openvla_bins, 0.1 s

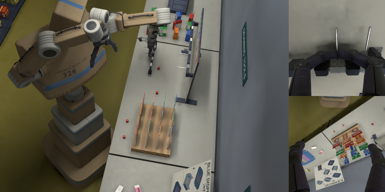R -190 -184 1570, -1 63 78, 71 -55 45, 126, tips 0 -74 146, 0 74 147. L 39 -286 2276, -7 57 82, 16 -80 57, 0, tips 0 8 129, 0 -6 130. Base. Camera 1729, 7 -57 -82

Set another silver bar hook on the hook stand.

128 128 128 128 128 128 255 128 128 128 128 128 128 128 127 126 128 128 128 0 128 128 128 128 128 128 128 128 128
